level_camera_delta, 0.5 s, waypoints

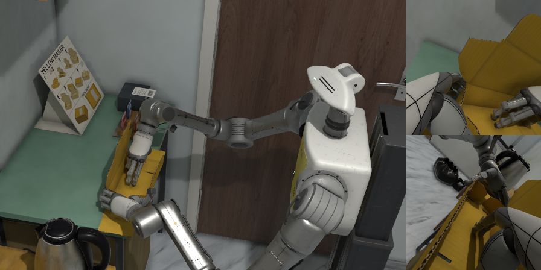R -125 1331 1596, -15 99 1, -26 -3 -96, 104, tips 9 -10 132, 25 109 136, 7 112 135, -11 43 71. L -138 1303 1444, 17 45 88, 98 -3 -18, 104, tips 8 19 130, 25 -131 120, 7 -129 124, -12 -130 119. Base. Camera 1347, 5 58 81, 100 -8 0

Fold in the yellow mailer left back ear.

R501512500502500499485t501505501i501489503m500500500r500500500 L500501501500500500499t497476503i500516509m500516508r500500500 B500500500
